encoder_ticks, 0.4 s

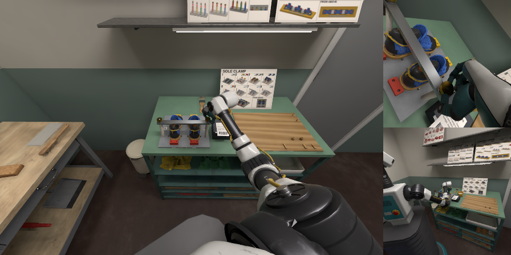R joints 24 33 88 34 -76 -1, 544 -436 154, 0 1 -100, 100 -1 0, 14, tips 18 27 107, 18 67 108, 7 44 70, -10 42 62, -21 41 55. Torso joints 455. Base. Head -30 45. Camera 62 -47 710, 61 -35 -71, -50 -87 0
2325,2428,3052,2430,1184,2041,14,18,27,107,18,67,108,7,44,70,-10,42,62,-21,41,55,455,0,0,2048,1706,2559

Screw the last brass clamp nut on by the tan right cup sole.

2327,2426,3051,2428,1182,2041,19,10,24,107,25,70,108,7,44,69,-10,42,62,-21,41,55,455,0,0,2048,1707,2559
